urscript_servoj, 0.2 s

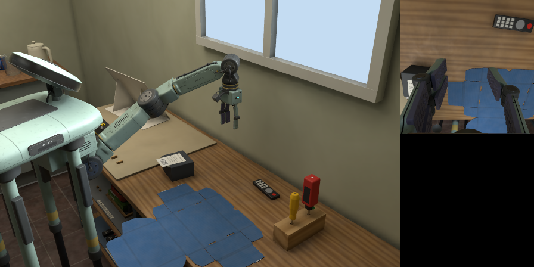R joints 19 124 90 39 -113 -115 -46, 673 -401 279, 0 0 -100, -29 -96 0, 57. Torso joints 561. Base. Camera -542 -1242 980, 69 57 -45, 62 -78 -3
servoj([0.3285, 2.1567, 1.5712, 0.6822, -1.9648, -2.0119, -0.8053])
rq_move(133)
set_torso([0.561])
set_base([0.000, 0.000, 0.0000])

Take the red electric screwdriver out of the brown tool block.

servoj([0.3316, 2.1562, 1.5726, 0.6790, -1.9635, -2.0127, -0.8046])
set_base([-0.001, -0.005, 0.0000])
